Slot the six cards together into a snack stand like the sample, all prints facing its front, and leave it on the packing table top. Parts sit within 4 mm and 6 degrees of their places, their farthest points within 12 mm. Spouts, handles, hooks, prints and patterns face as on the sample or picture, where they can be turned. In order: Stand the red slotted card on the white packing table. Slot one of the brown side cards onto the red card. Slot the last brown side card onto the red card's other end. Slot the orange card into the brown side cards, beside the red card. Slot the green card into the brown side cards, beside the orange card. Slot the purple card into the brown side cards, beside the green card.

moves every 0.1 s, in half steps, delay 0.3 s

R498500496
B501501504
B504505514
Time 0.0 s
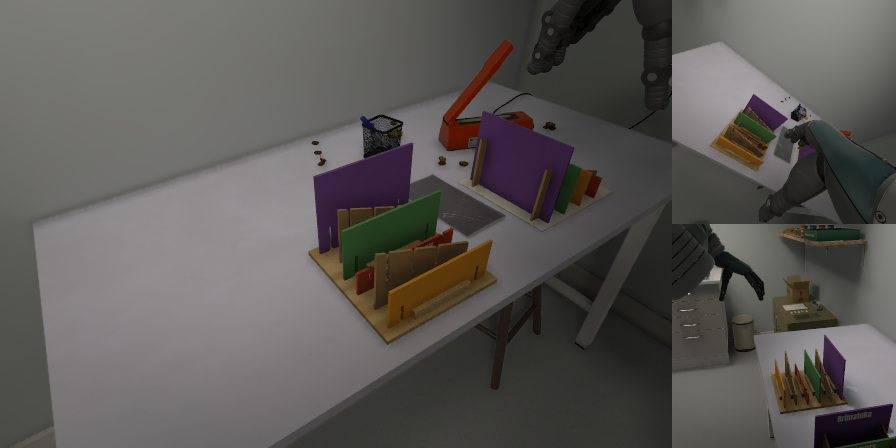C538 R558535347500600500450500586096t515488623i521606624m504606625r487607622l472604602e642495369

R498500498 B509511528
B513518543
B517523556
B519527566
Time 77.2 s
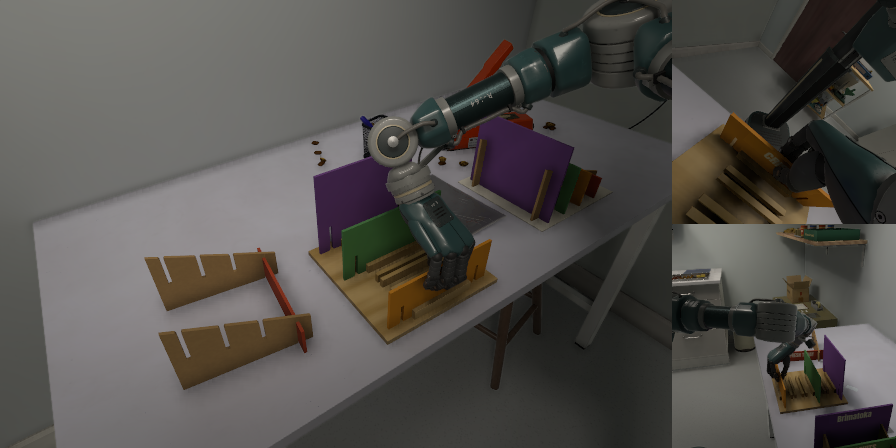C538 R538618368501600499564498423002t515537625i521554626m504553625r487550622l472551610e591537390

hold
Rr501497499
R500498498
R500486498
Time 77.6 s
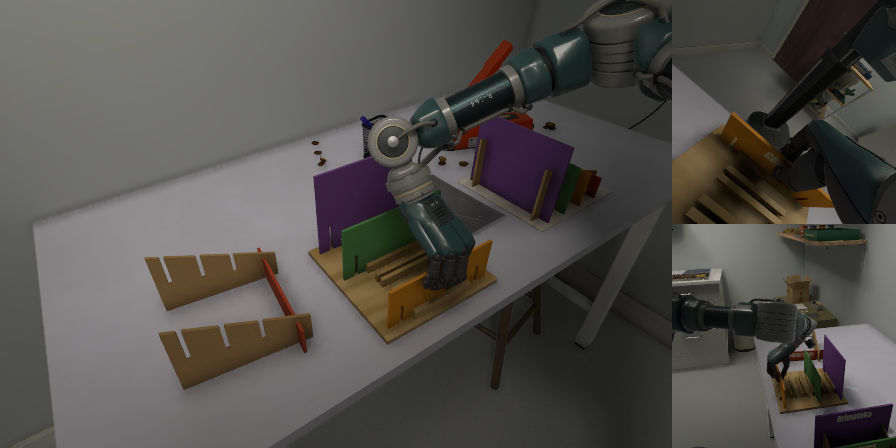C538 R538618368501600499564498423000t515538625i521553626m504553625r487550622l472550609e591537390

R500470498
R494442495500504500500
R484420495500510500500
R462406494500522500500
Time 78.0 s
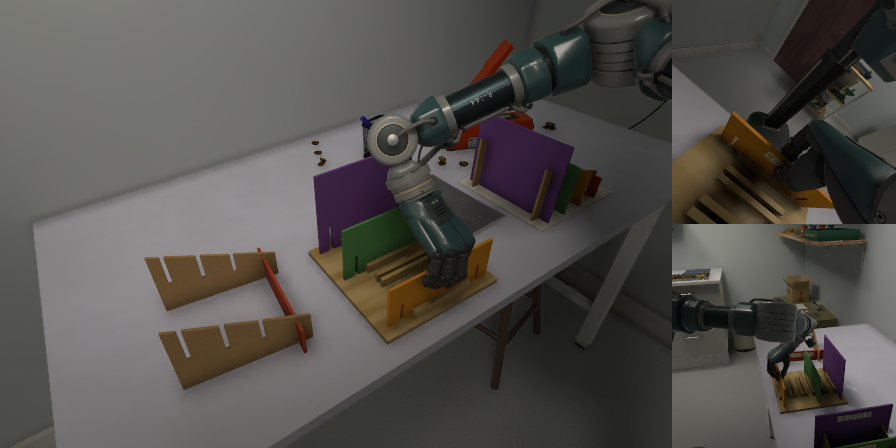C538 R537616368501600499564498423000t515538625i521554626m505553625r488549622l472550609e591537390

R440408494500536500500
R414430492498552500500e460476496
R398454493498562500500e450482495
R390478492500566500500e448486493
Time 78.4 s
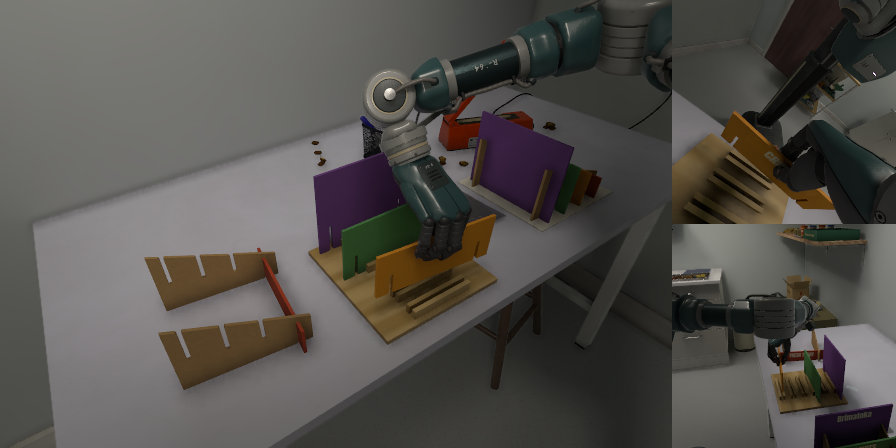C538 R532600367501600498556498417000t515538625i521554626m505553625r488549622l472550609e593534390

R388492490500568500500
R388500490500570502500
R388500492500570502500
R388502492500570502500
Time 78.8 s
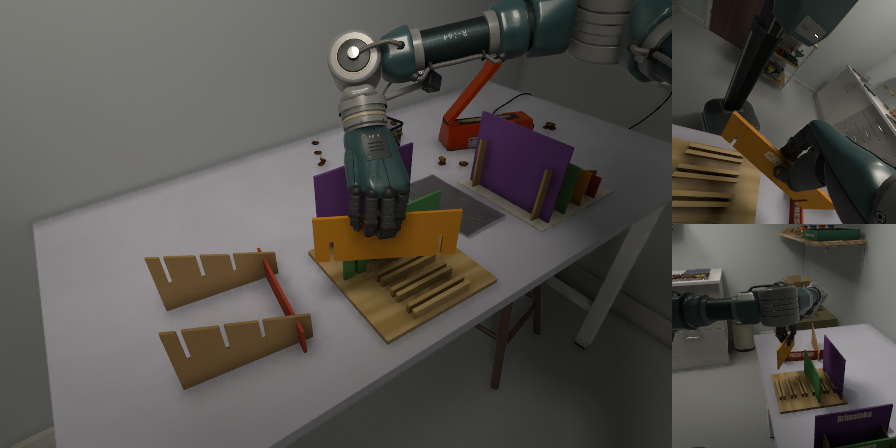C538 R512592366501600498516497401000t515538625i521554626m505553625r488549622l472550609e584529389

R386502489500570502500
R386502489500570504500
R390502492502568504500
R400508493502562502500
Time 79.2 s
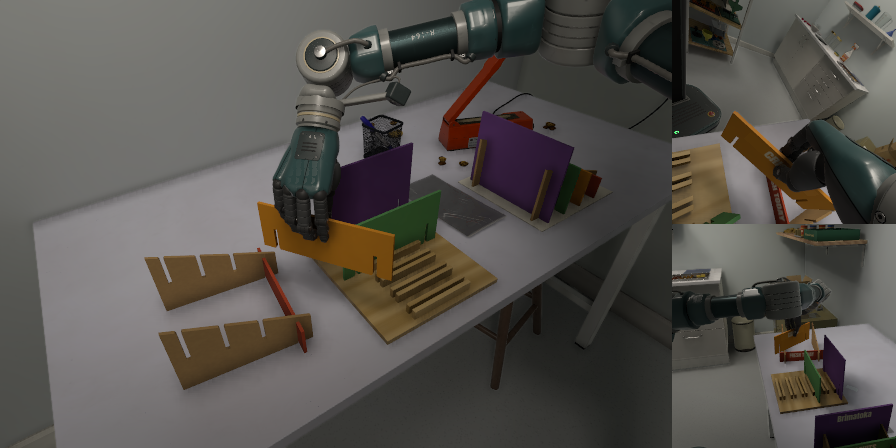C538 R489592365500600497468497405000t515538625i521554626m505553625r488549622l472550609e574529387

R414516492502552502500e450490479
R440524494502538502500e461496484
R464526497502524502500e475502490
R484520497500512502500e486506495
